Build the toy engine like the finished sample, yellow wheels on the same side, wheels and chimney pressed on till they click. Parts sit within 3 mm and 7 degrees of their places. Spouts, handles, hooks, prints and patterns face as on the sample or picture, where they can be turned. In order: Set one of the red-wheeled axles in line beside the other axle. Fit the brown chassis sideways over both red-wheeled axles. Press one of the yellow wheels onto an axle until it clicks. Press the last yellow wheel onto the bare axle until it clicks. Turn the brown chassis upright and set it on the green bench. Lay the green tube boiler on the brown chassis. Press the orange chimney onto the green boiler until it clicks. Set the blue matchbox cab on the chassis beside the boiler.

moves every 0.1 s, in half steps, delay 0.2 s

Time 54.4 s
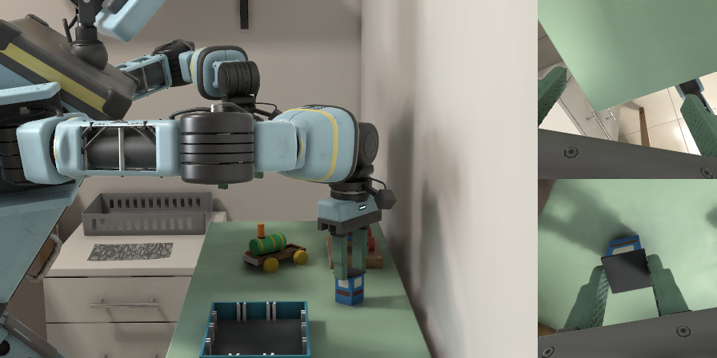C512 R536612593500600499433500426038e486549535 L488598701501600501441501419110e449542768

R477426554500508500500
R471444572500506500500
R467466584500506500500
R465482589500508500500e518476557
R462492593500508500500e519482562
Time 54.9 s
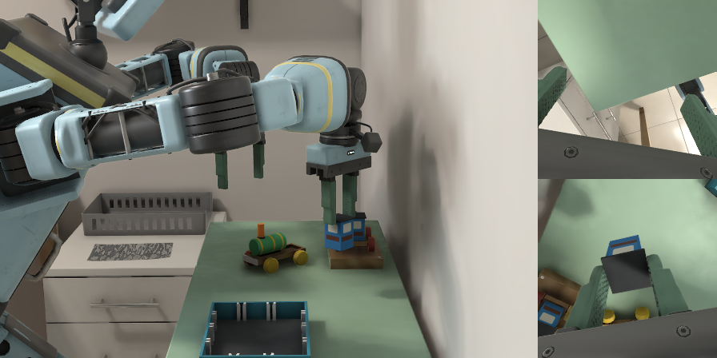C512 R531592604501600500429500429038e488539541 L488598701501600501441501419110e449542768

R461496594500506500500e520488570
R461500594500506500500e518492572
R462502593500506500500e514494570
R462506593500506500500e512496576
R465518589500506500500e510504575
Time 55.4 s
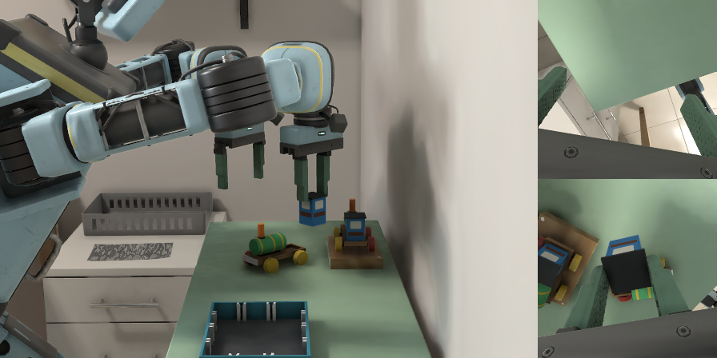C512 R521589629501600499425500434038e493535558 L488598701501600501441501419110e449542768

R472542569502504501500e509514560
R483564543502504501500e508528537
R492568518
R498552506
R500530500
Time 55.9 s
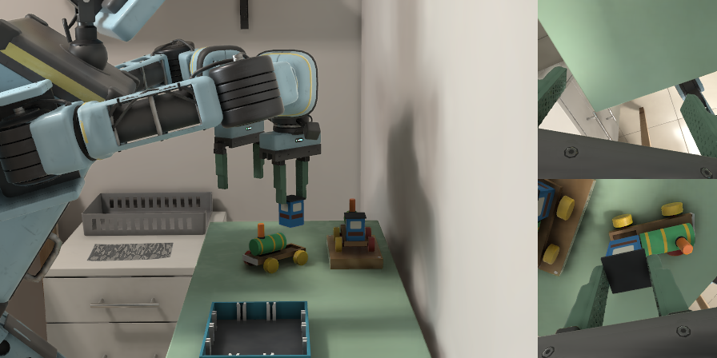C512 R513598649501600499422500438038e495538575 L488598701501600501441501419110e449542768

hold
hold
hold
R499504502499498497500
R499510504498498495500
R497512503
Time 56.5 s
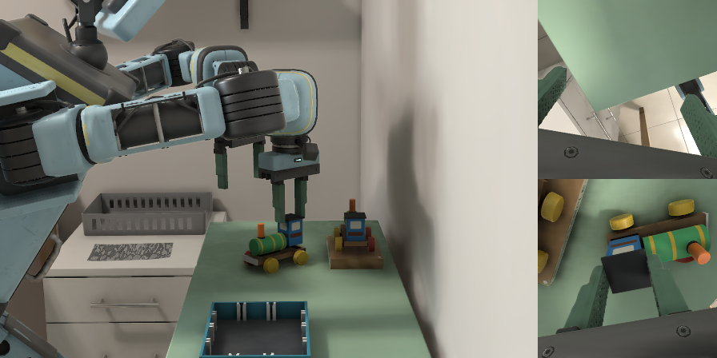C512 R513605650501600499422500438038e496542576 L488598701501600501441501419110e449542768

R499512502
R500514500
R500514500
hold
R500502500
